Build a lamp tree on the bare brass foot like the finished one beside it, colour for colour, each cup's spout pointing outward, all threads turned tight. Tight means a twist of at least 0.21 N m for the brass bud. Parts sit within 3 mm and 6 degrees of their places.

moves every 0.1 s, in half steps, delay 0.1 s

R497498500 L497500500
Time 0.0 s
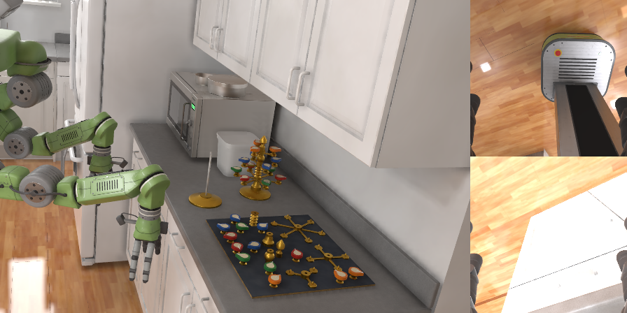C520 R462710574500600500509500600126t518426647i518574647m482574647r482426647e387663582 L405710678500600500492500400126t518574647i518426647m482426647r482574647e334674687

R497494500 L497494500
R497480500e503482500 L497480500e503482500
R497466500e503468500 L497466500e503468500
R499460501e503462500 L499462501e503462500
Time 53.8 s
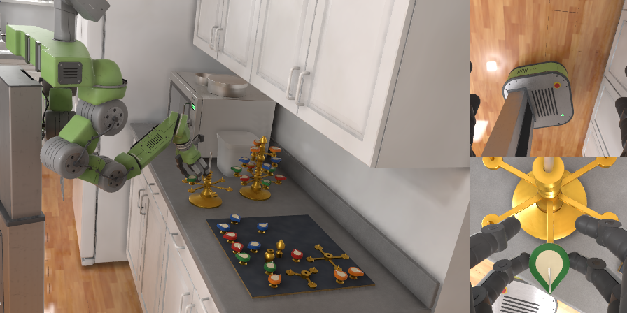C520 R487694707532586538577500436046t518469646i518531646m482524645r482476646e420669629 L329718786500600500592500539126t518574647i518426647m482426647r482574647e356673716

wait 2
R501508496499504501500
R501518496497504500500e501512501
R501522499
R501520499
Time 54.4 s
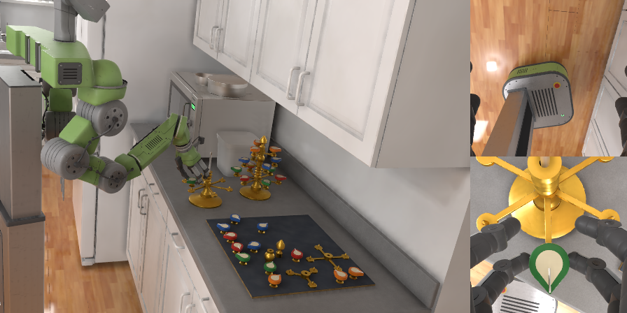C520 R487697707533587537576499434046t518469646i518531646m482524645r482476646e420670629 L329718786500600500592500539126t518574647i518426647m482426647r482574647e356674716

R500518497
R499516496500502500500
hold
hold
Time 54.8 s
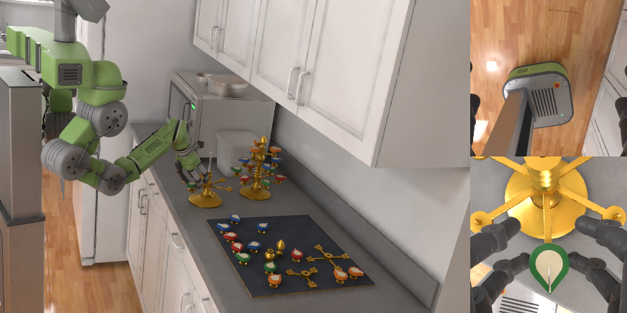C520 R487700707533587536575499434046t518469646i518531646m482524645r482476646e420672629 L329718786500600500592500539126t518574647i518426647m482426647r482574647e355674716

hold
Rm500512500r500488500
hold
Rm500512500r500487500
R499500499r500493500
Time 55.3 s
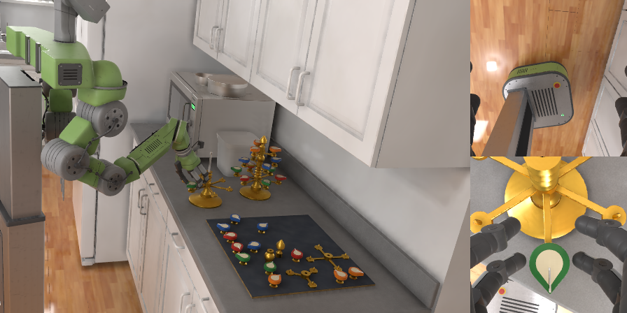C520 R487700707533587536575499434046t518469646i518531646m482534645r482466646e420672629 L329718786500600500592500539126t518574647i518426647m482426647r482574647e356674716

Rm500500501r500500501
Rm500498501r500503501
Rm500497501
hold
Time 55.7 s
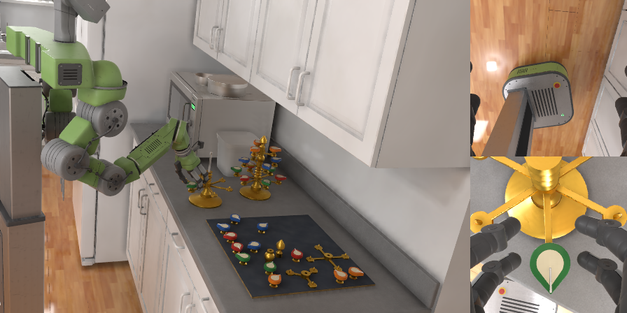C520 R487700707533587536575499434046t518469646i518531646m482534646r482467646e420672629 L329718786500600500592500539126t518574647i518426647m482426647r482574647e355674716

hold
R501474496m500498500r500502500
R507450493500502500500t500502500i500496500m500496500r500504500
R526440475501512499500t500507499i500490498m500491498r500510498
R550446454500522500500t500501500i500498500m500498500r500502500
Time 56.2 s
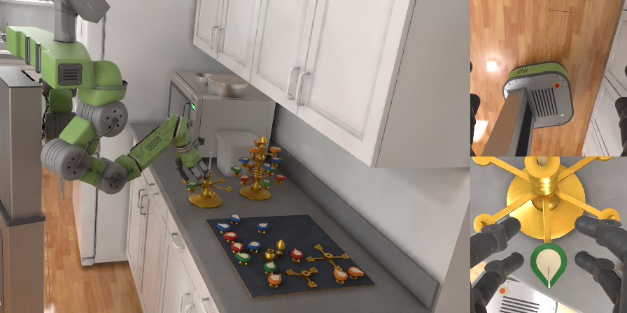C520 R488695707533587536575499433045t518469646i518530646m482532646r482468646e421670630 L329718786500600500592500539126t518574647i518426647m482426647r482574647e356674716

R573460434500530500500t500498501i500504501m500502501r500498501
R586476422500536500500t500496501i500506501r500496501
R593492415500540500500
R594498413501542499500r500499500
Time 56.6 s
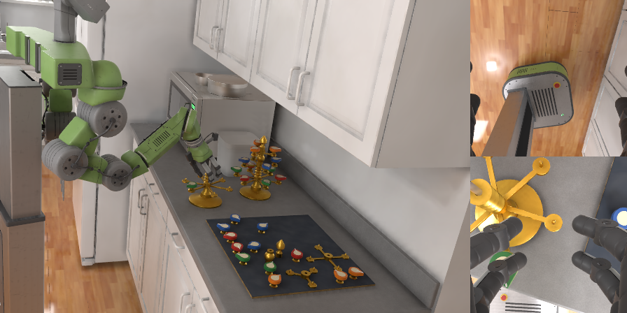C520 R504687692541587528557500418044t518470647i518530647m482531647r482470647e426668632 L329718786500600500592500539126t518574647i518426647m482426647r482574647e355674716

R596504415500542497500i500501500
R594506416499540499500
R594508416499540499500
R594508413500542497500
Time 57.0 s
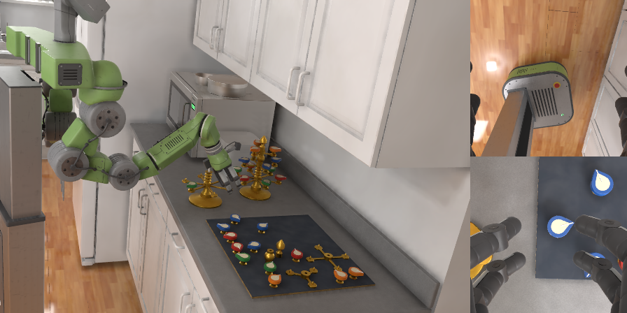C520 R524687675547587515531500405046t518469647i518531647m482531647r482469647e434667633 L329718786500600500592500539126t518574647i518426647m482426647r482574647e355674716

R594508413500542497500
R594508416500540497500
R594508416499540499500
R596510415499542499500
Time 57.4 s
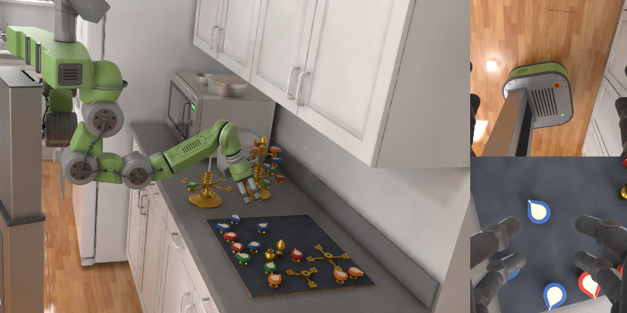C520 R544689657550587501503500400046t518469647i518531647m482531647r482469647e447664633 L329718786500600500592500539126t518574647i518426647m482426647r482574647e355674716

R594512416500540497500
R594516416500540497500
R593522418500540497500
R591532422500540497500
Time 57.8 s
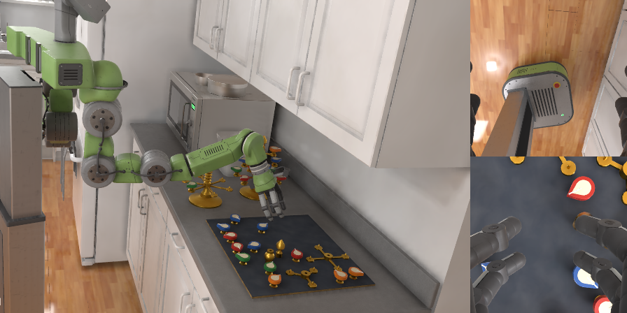C520 R561692641548587489477500403046t518469647i518531647m482531647r482469647e459661633 L329718786500600500592500539126t518574647i518426647m482426647r482574647e355674716

R580546430500534497500
R566558441499528499500
R541560462497518497500
R520552483499508496500
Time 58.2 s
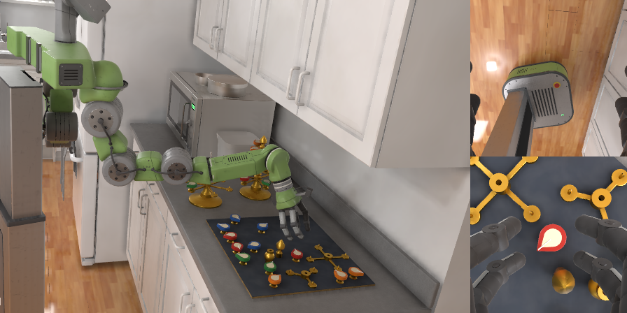C520 R578701626543587477454500411046t518469647i518531647m482531647r482469647e474656631 L329717786500600500592500539126t518574647i518426647m482426647r482574647e355674716

R504532496500502497500
hold
hold
hold
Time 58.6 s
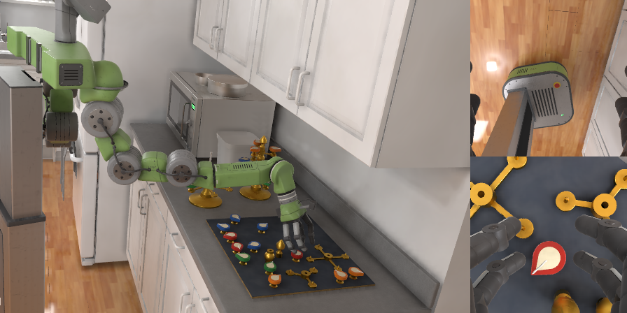C520 R581708623543587475450500413046t518469647i518531647m482531647r482469647e477657630 L329717786500600500592500539126t518574647i518426647m482426647r482574647e355674716

hold
hold
hold
R499500501
hold
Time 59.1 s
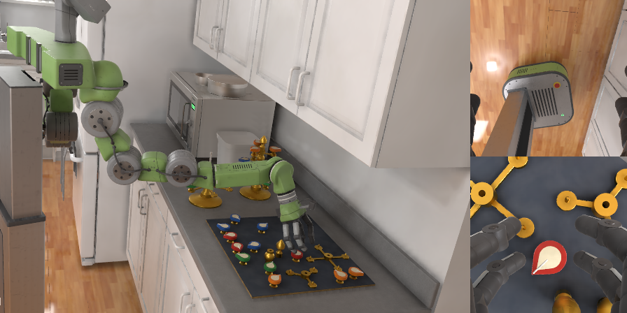C520 R581708624544587475450500413046t518469647i518531647m482531647r482469647e477658631 L329717786500600500592500539126t518574647i518426647m482426647r482574647e355674716

hold
hold
R497510497500498500500
R497524494500496500500
R497532494
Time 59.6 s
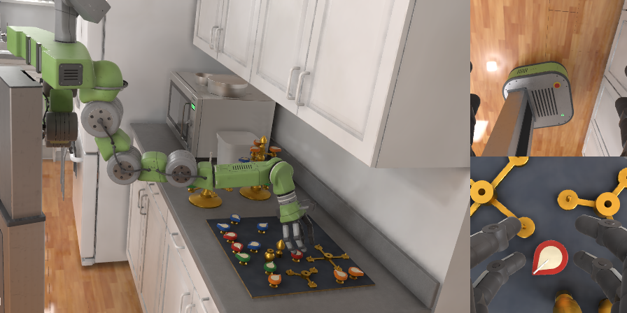C520 R581711623544587476452500413046t518469647i518531647m482531647r482469647e476659630 L329718786500600500592500539126t518574647i518426647m482426647r482574647e355674716

R497528497
R497518500
hold
hold
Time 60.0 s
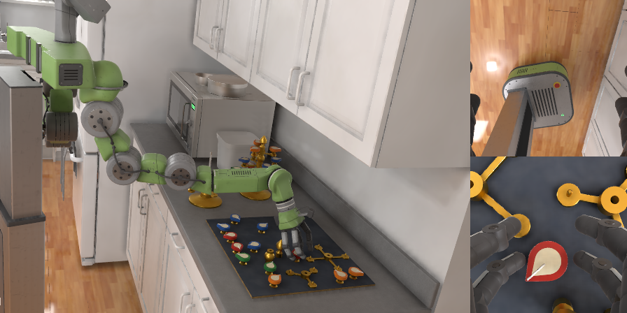C520 R581715623544587476452500412046t518469647i518531647m482531647r482469647e476660630 L329717786500600500592500539126t518574647i518426647m482426647r482574647e355674716

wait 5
Rm500489501r500510501
Rm500482495r500518495
Rm500482495r500518495
Rm500482494r500518494
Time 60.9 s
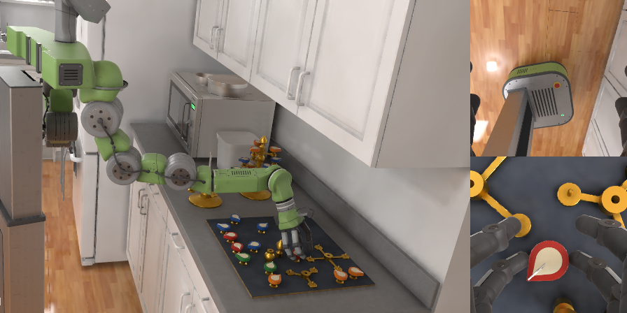C520 R581715623544587476452500412046t518469647i518531647m482525647r482475647e476660630 L329717786500600500592500539126t518574647i518426647m482426647r482574647e355674716

Rr500517494
Rm500483494
hold
Rr500517494
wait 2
R496472501
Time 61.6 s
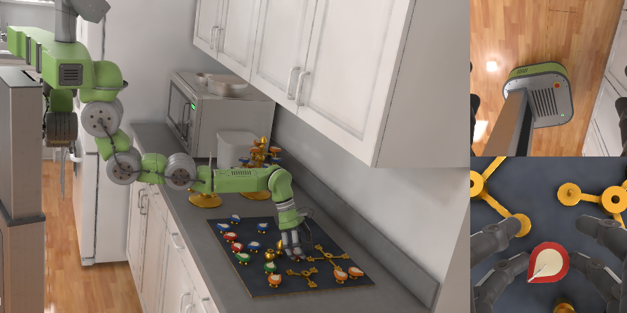C520 R581715623544587476452500412046t518469647i518531647m482524646r482476646e476660630 L329717786500600500592500539126t518574647i518426647m482426647r482574647e355674716

R491448508500496500500
R476434532500486500500
R457438559500476500500
R437450579500470500500
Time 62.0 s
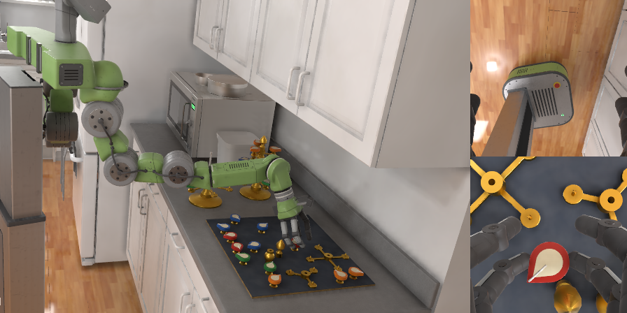C520 R576704630546586480460500408046t518469647i518531647m482524646r482476646e471659632 L329717786500600500592500539126t518574647i518426647m482426647r482574647e355674716

R421464588500466500500
R410476588500466500500
R406480587500466503500
R404482585500468503500
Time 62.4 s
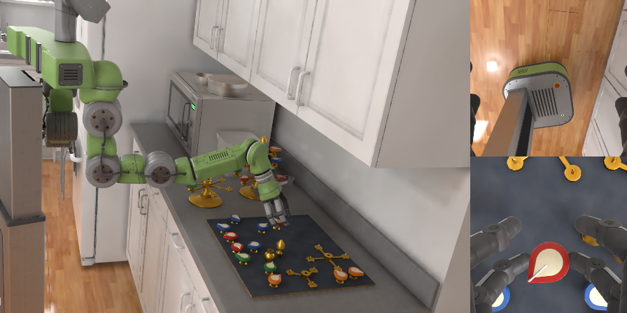C520 R559698649550586491483500401046t518469647i518531647m482524646r482476646e456663634 L329718786500600500592500539126t518574647i518426647m482426647r482574647e356674716

R406484584501468501500e435524508 Le500498500
R403486584501468501500
R402486582500468503500
R402482582500468503500
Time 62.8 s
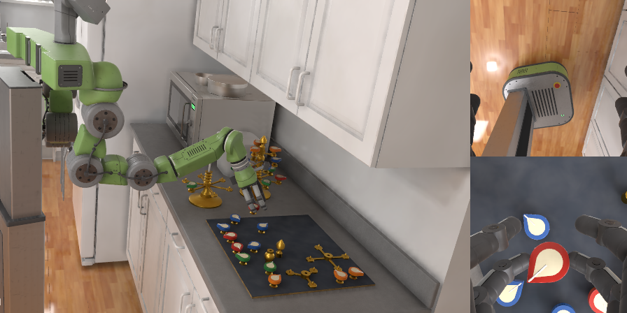C520 R539694666551586503506500400046t518469647i518531647m482524646r482476646e442667635 L329717786500600500592500539126t518574647i518426647m482426647r482574647e356673716

R403484581501468501500
R403486581501468501500
R402486582500468503500
R403486584500468503500
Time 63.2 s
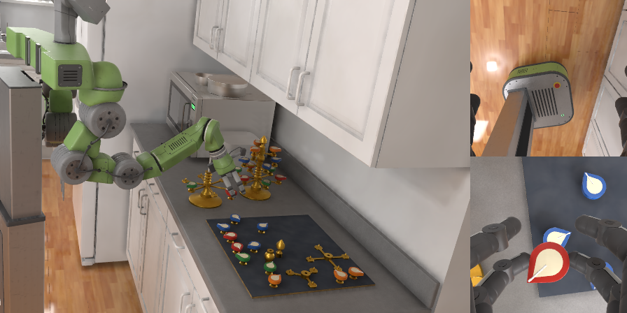C520 R519691684549586514528500404046t518469647i518531647m482524646r482476646e431667635 L329718786500600500592500539126t518574647i518426647m482426647r482574647e356674716

R404486585501468501500
R406488587501470501500
R409490587501472501500
R409494590500474503500
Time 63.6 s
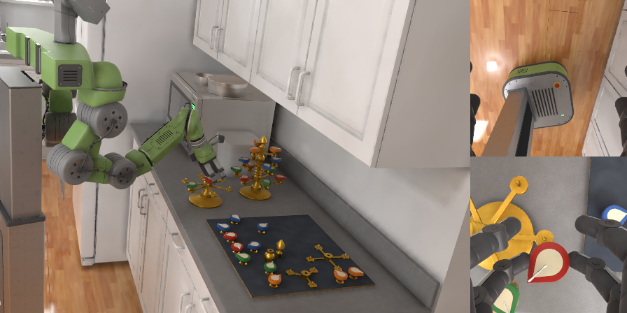C520 R500688702545586524548500412046t518469647i518531647m482524646r482476646e426668636 L329718786500600500592500539126t518574647i518426647m482426647r482574647e356674716

R411496592501476501500
R420502590501480501500
R431512584501484501500
R450522563501488501500
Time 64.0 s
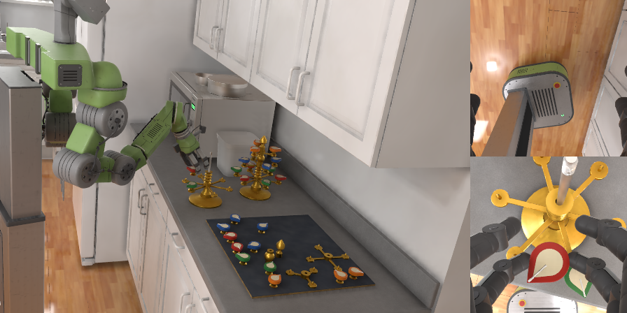C520 R485689719541586529559500419046t518469647i518531647m482524646r482476646e425668639 L329718786500600500592500539126t518574647i518426647m482426647r482574647e356674716

R468528539501492501500
R484520515
hold
hold
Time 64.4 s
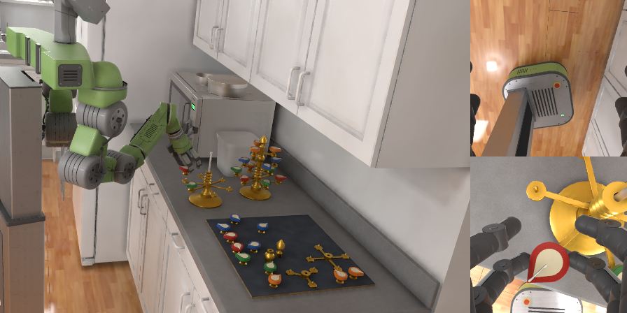C520 R479693727539587531563500422046t518469647i518531647m482524646r482476646e425668643 L329718786500600500592500539126t518574647i518426647m482426647r482574647e356674716

hold
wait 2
R500500497
R501500496
hold
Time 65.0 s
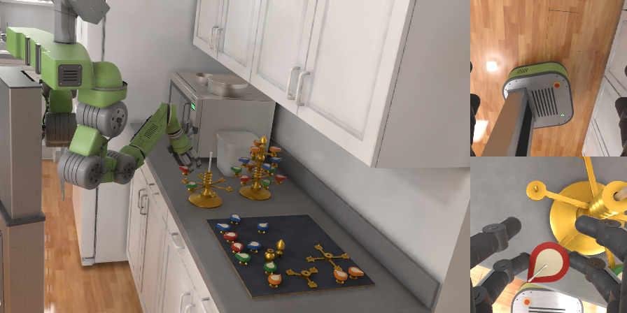C520 R479693727539587532563500422046t518469647i518531647m482524646r482476646e425668643 L329718786500600500592500539126t518574647i518426647m482426647r482574647e356674716

hold
hold
R500508500499500499500
R500518500496502499500e500510506
R500522500
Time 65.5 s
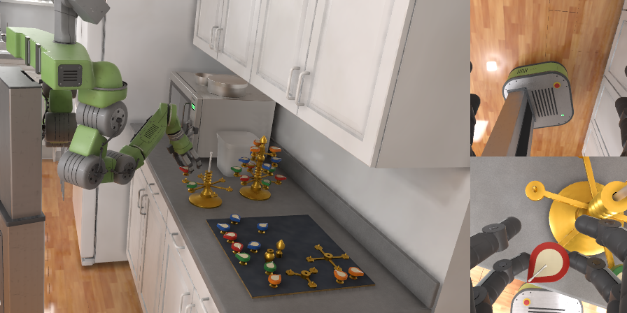C520 R480695727539587531562499422046t518469647i518531647m482524646r482476646e425669643 L329718786500600500592500539126t518574647i518426647m482426647r482574647e356674716

R500522497
R500518497
R499516496
hold
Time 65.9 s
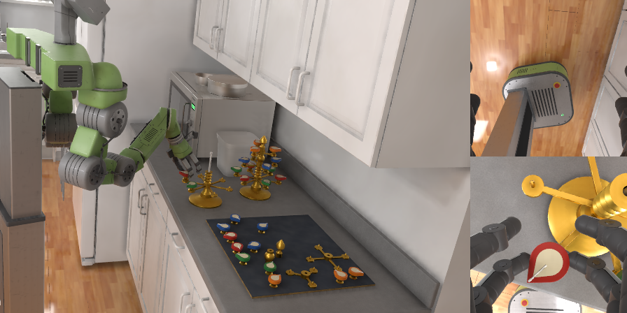C520 R480699727540587529562498421046t518469647i518531647m482524646r482476646e425671643 L329718786500600500592500539126t518574647i518426647m482426647r482574647e356674716

hold
hold
Rm500507500r500493500
Rm500512500r500488500
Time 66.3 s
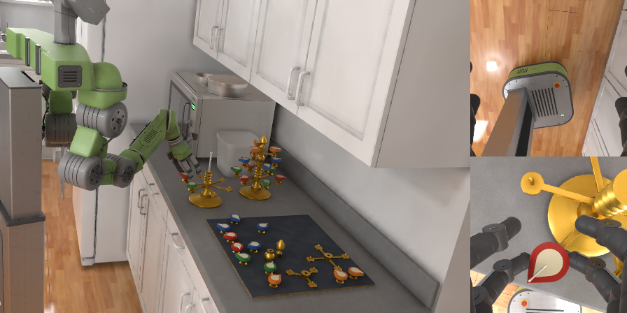C520 R480700727540587530562498421046t518469647i518531647m482525646r482476646e425671643 L329718786500600500592500539126t518574647i518426647m482426647r482574647e355674716

R500500497m500513500r500487500
Rm500510500r500490500
Rm500501500r500498500
Rm500497501r500502501
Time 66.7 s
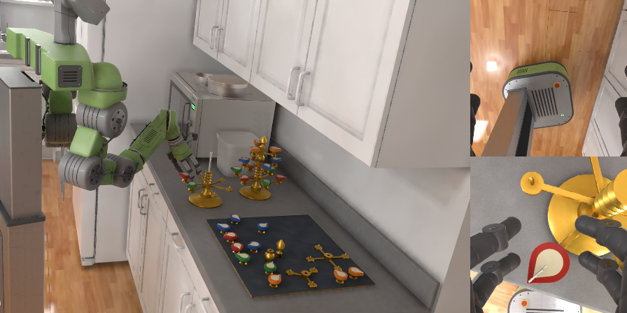C520 R480700727540587530562498421046t518469647i518531647m482537646r482464646e425671643 L329718786500600500592500539126t518574647i518426647m482426647r482574647e355674716

Rr500504501
hold
hold
Rm500499500
hold
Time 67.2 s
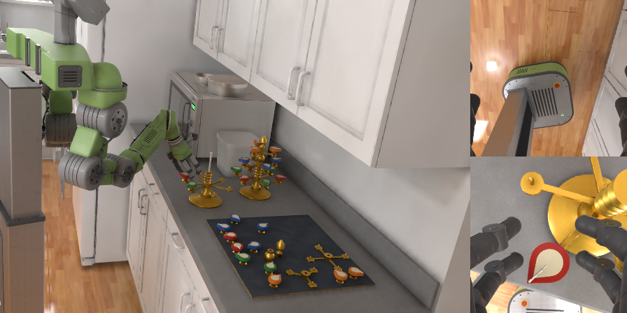C520 R480700727540587530562498421046t518469647i518531647m482533647r482467647e425671643 L329718786500600500592500539126t518574647i518426647m482426647r482574647e355674716

hold
R501474496
R504450490500496500500
R517438472500482500500
R536448448499468501500
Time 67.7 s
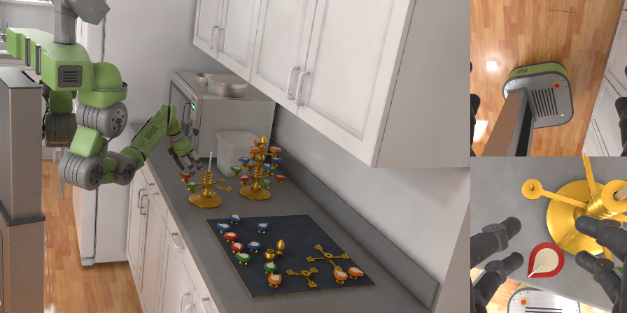C520 R481692725538587531566498425046t518469647i518531647m482533647r482467647e425669642 L329718786500600500592500539126t518574647i518426647m482426647r482574647e355674716

R552470421499462501500
R562492403499462501500
R569506393499458501500
R572512393497452503500
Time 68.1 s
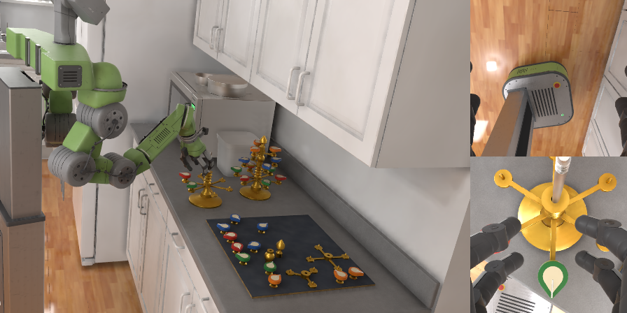C520 R493689707526588540585499447046t518469647i518531647m482533647r482467647e427669634 L329718786500600500592500539126t518574647i518426647m482426647r482574647e355674716

R575512396494448503500
R575512399493448501500
R568512395497462500500
R558512387504480499500
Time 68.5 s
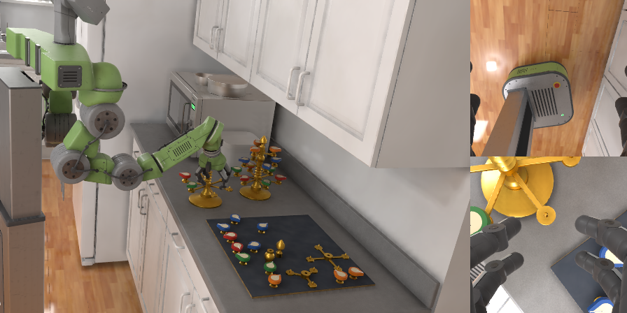C520 R508692686510589544598499478046t518469647i518531647m482533647r482467647e436667632 L329718786500600500592500539126t518574647i518426647m482426647r482574647e355674716

R549512382507492499500
R545512380504498499500
R542514383
R541518384500502500500
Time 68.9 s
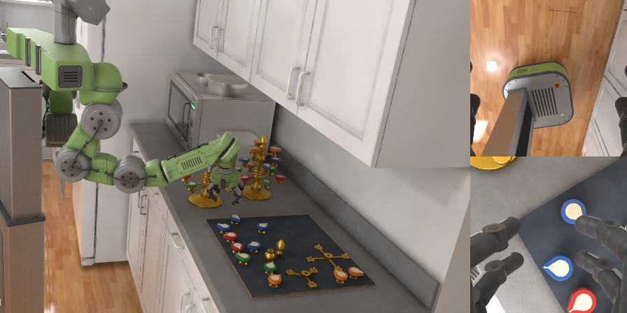C520 R518694661509587548598500482046t518469647i518531647m482533647r482467647e440666626 L329717786500600500592500539126t518574647i518426647m482426647r482574647e355674716

R541522384497504500500
R541524384497506500500
R539530394499516499500
R534538408501526499500
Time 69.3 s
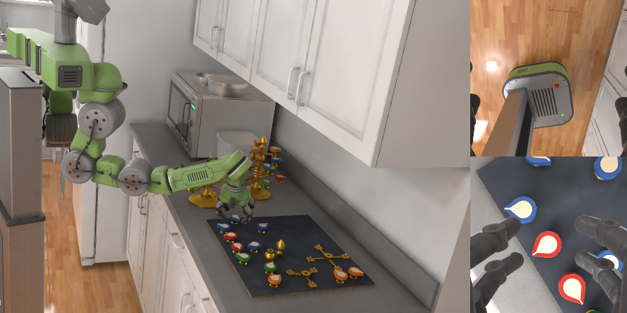C520 R525699640510587548598500479046t518469647i518531647m482533647r482467647e445665621 L329718786500600500592500539126t518574647i518426647m482426647r482574647e355674716

R520544441501524499500
R510544473501514499500
R503530494
hold
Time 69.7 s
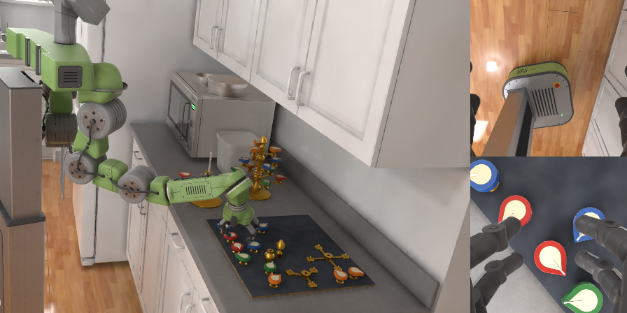C520 R530708630517586548594500466046t518469647i518531647m482533647r482467647e446670617 L329717786500600500592500539126t518574647i518426647m482426647r482574647e355674716

hold
R499498499
R499500499
R499514499
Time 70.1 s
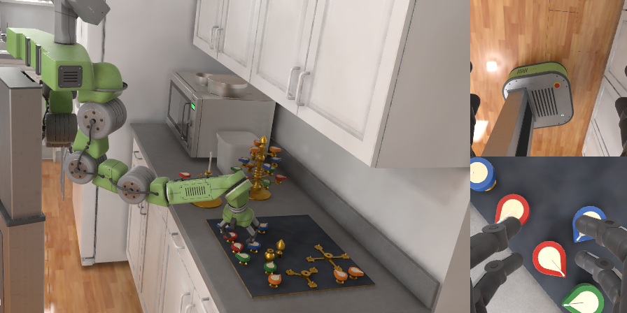C520 R530708630517586547594500466046t518469647i518531647m482533647r482467647e446670617 L329717786500600500592500539126t518574647i518426647m482426647r482574647e356674716

R497526500500502500500
R497532500
R499530499
R499518499
